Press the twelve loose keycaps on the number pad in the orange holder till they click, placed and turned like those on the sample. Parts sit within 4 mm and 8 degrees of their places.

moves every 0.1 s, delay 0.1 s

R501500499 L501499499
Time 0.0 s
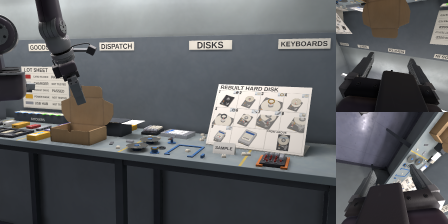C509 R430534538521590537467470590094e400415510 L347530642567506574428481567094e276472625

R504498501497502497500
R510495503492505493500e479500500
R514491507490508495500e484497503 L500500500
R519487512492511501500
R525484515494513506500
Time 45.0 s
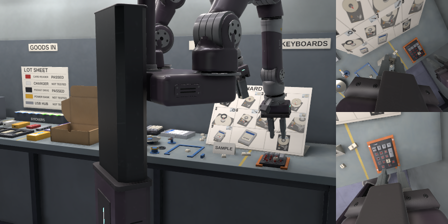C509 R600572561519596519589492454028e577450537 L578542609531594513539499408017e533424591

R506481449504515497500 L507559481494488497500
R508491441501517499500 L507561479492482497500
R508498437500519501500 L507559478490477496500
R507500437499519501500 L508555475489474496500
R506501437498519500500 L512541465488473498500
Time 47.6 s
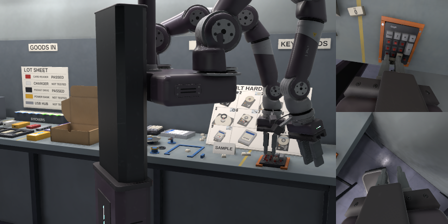C509 R607579500530595504544490411028e595454499 L596588569500600500592500462017e567468570

L502502504500499500500
L501502503
L500501502
hold
hold
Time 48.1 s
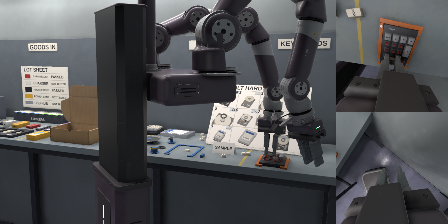C509 R608579500530595504544490411028e595454499 L597589571500600500593500463017e567470571

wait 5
L498500501
L498501501
L498502501
L499502500
L499502500
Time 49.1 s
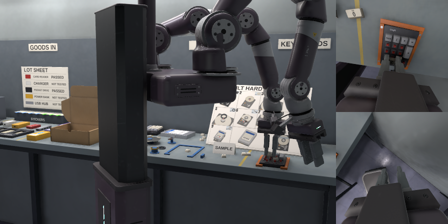C509 R607579500530595504544490411028e595454498 L597590571500600500593500463017e567471572

L499503500
L499504501
L499504501
L499504500
L499499500
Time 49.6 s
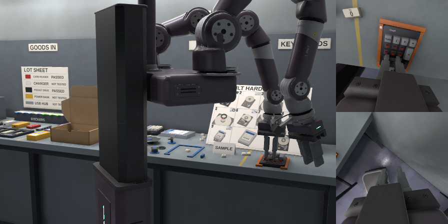C509 R607579500530595504544490411028e595454498 L597592571500600500593500463017e568472572

hold
hold
hold
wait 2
L499500500500500500510
L499500500500500500504
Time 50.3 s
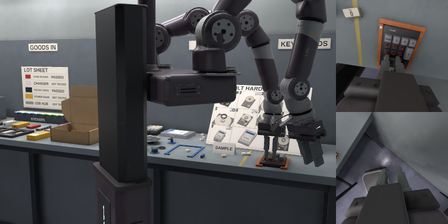C509 R607579500530595504544490411028e595454498 L597592571500600500593500463017e568472572

hold
L498498501
L498497501
L499495500
L499492500
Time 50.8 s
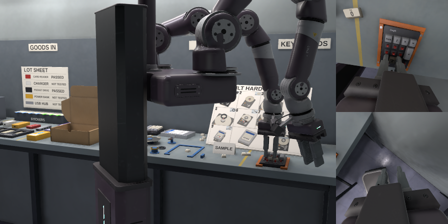C509 R608579500530595504544490411028e595454498 L597592571500600500593500463021e567472572

L499492500
hold
hold
L498500501500500500479
hold
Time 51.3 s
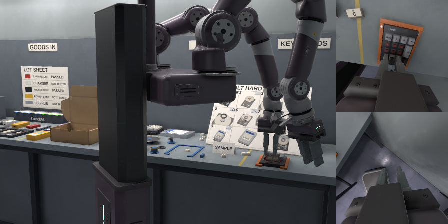C509 R607579500530595504544490411028e595454498 L597589571500600500593500463021e567470571

hold
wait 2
L499500500
L499503500
L499507500
L499511501
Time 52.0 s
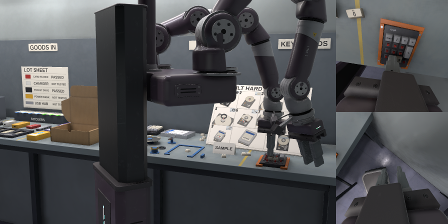C509 R607579500530595504544490411028e595454498 L597590571500600500593500463000e567471572

L499511501
L499511501
L499513501
L499515501
hold
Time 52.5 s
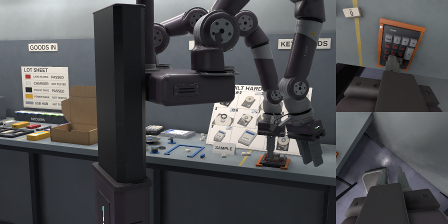C509 R607579500531595504544490411028e595454499 L597592571500600500593500463000e568473572

hold
hold
L499516501
hold
L499517501
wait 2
L499504501
L499493501
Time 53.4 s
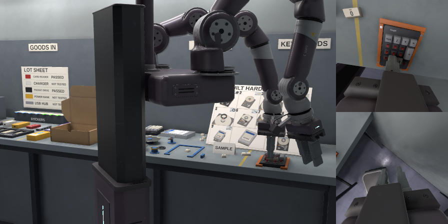C509 R607579499531595504544490411028e595454499 L597592571500600500593500463000e568473572

L502500501500500500510
L502500501500500500505
hold
hold
hold
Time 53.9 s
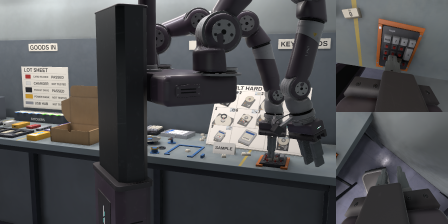C509 R608579500530595504544490411028e595454499 L598592571499600500593501463000e568473572

R498500500 L499496500
L498489501500498498500
L490478505500487493500
L480471511499476488527
L468478516498475482500
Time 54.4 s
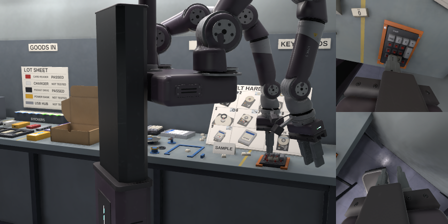C509 R608579500530595504544490411028e595454498 L595586572506600500597494475000e566467572

L462488519497476479500
R499499501 L463495519495470483500
L468499517491462490500
L470500516489458495500
L470500516489457500500
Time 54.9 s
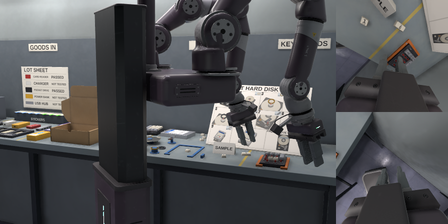C509 R607579500530595504544490411028e595454498 L577581581533594502589469534027e560458579

L469500516489457505500
L468501515489457510500
L469504515491459515500
L469508516492461518500
L473519514494466515500
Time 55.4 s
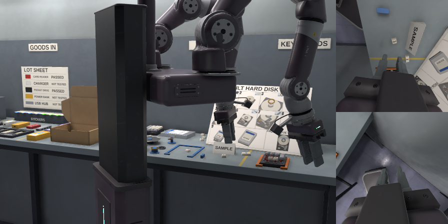C509 R607579500530595504544490411028e595454498 L563582589518598504546488588027e558457588

L479529510496473510500
L488527505498485506500
L495517502500495502500
L499507500
hold
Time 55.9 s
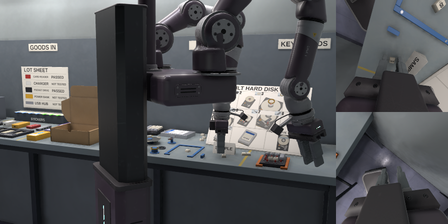C509 R608579500530595504544490411028e595454498 L554594593501600500509500600027e559468595

hold
L499500500
hold
L501501501
L502502502500499500500
L502503502
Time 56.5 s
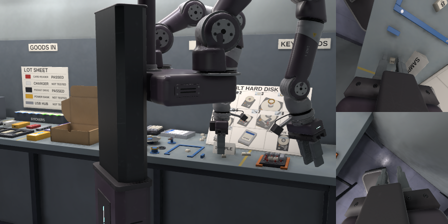C509 R607579500530595504544490411028e595454499 L555595593501600500510500600027e560469595

L502503502500499501500
L502503501
L501503500
L498504500
L498504500
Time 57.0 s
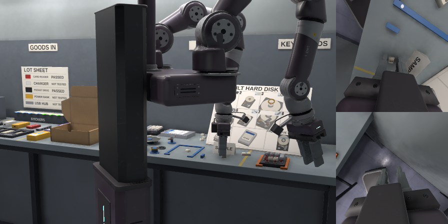C509 R607579500530595504544490411028e595454499 L556596594500600500508500600027e560470595

L499504500
L500504500
L499504500
L499504500
L499504500
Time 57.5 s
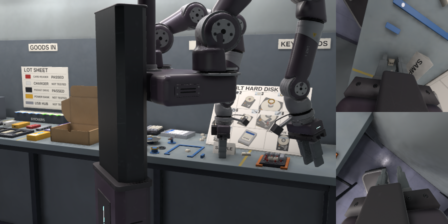C509 R607579500530595504544490411028e595454499 L556599594500600500508500600027e561473596

L499499500
hold
hold
hold
hold
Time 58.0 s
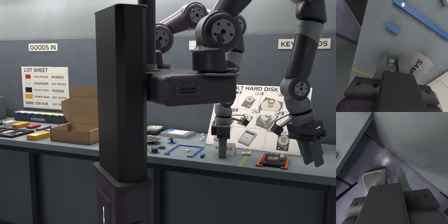C509 R608579500530595504544490411028e595454499 L556599594500600500508500600027e561473596

hold
L499500500500500500486
L499500500
hold
hold
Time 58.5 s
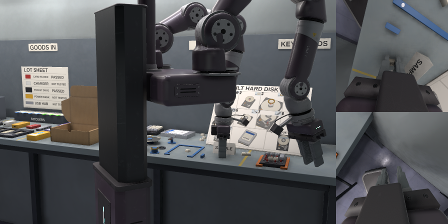C509 R607579500530595504544490411028e595454499 L556599594500600500508500600017e561473596

L499498500
L499493500499500500495
L499487500
L499480500
L502474499501501497500
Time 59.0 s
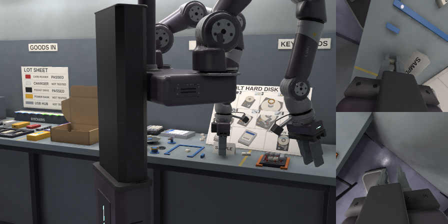C509 R607579500530595504544490411028e595454499 L556595594500600499508501600017e560470596

L513469493503503488500
L524469485505506481500
L535480478504508479500
L543491474503510482500
L548498471501511489500
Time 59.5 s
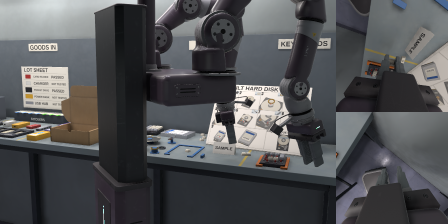C509 R607579500530595504544490411028e595454499 L567582587525597504517491598017e558458587

L549501471500512498500
L544507473499510515500
L535511478499508526500
L522514485499506523500
L511515493500504512500
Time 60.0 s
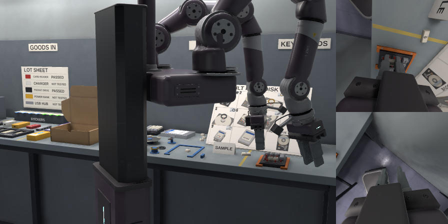C509 R608579500530595504544490411028e595454499 L590586574507600500535497594017e563462574

L503510496
L498503499500500501500
hold
hold
hold
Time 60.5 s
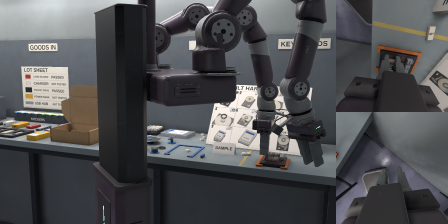C509 R607579500530595504544490411028e595454499 L592589572500600500537500593017e566468573

L499501500
L498502500
L497502500
L496502500
L497503500
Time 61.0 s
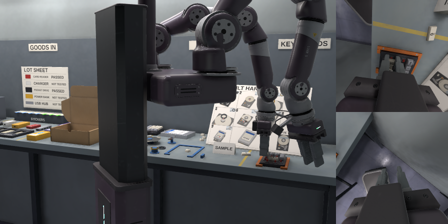C509 R607579500530595504544490411028e595454499 L591590572500600500537500593017e566469572

L498504500
L499504500
L499504500
L499504500
L499504500
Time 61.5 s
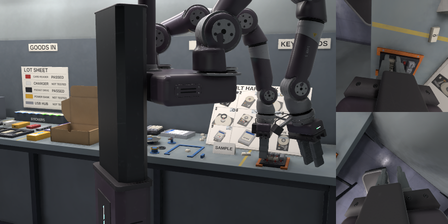C509 R608579500530595504544490411028e595454499 L591593572500600500537500593017e567471572

L499505500
L499500500
hold
hold
hold
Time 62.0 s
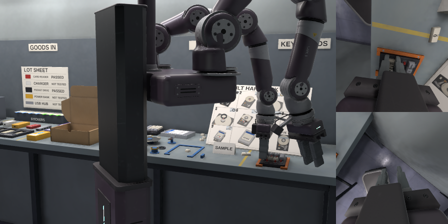C509 R607579500530595504544490411028e595454499 L591593572500600500537500593017e567471572

hold
L499499501500500500510
L499499501500500500504
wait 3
L499498500
L499497500
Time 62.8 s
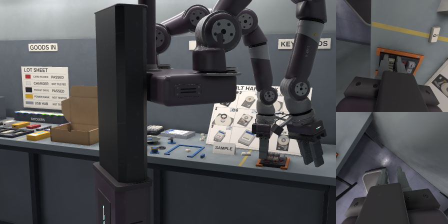C509 R607579500530595504544490411028e595454499 L591593572500600500537500593021e567471572

L499493500
L498489500
L498490500
hold
hold
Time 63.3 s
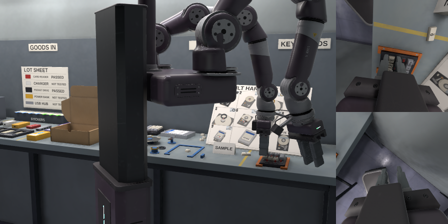C509 R608579500530595504544490411028e595454499 L591590572500600500537500593021e566468572

hold
L499499501500500500479
hold
hold
hold
L499501500
